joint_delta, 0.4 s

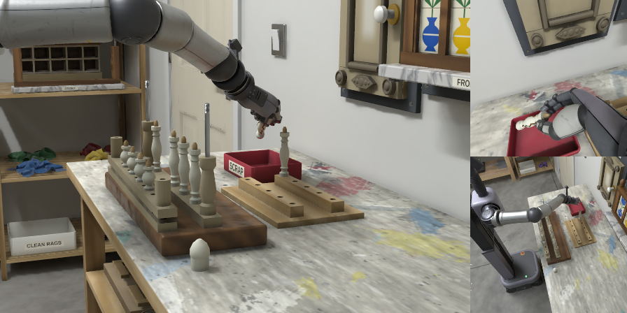R joints 96 23 65 73 -115 -28 130, 681 27 138, 26 77 -59, 81 -51 -30, 12, tips 13 28 104, 20 52 105, 6 52 105, -8 31 54. Torso joints 827. Base. Camera 74 -1413 364, 35 92 -20, 94 -35 0

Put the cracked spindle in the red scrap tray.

R432483491463404540567488t501512496i499494498m500495498r500500500 B500500500
